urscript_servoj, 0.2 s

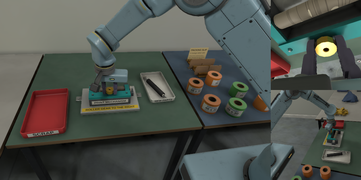R joints -52 46 -7 89 -7 53 37, 454 421 75, 0 0 -100, -16 -99 0, 28. Torso joints 503. Camera -63 432 510, 75 -18 -64, -18 -98 7
servoj([-0.8995, 0.8093, -0.1284, 1.5464, -0.1155, 0.9272, 0.6372])
rq_move(156)
set_torso([0.503])

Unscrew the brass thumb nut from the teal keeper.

servoj([-0.8209, 0.7936, 0.0121, 1.5732, -0.2517, 0.9037, 0.2399])
rq_move(190)
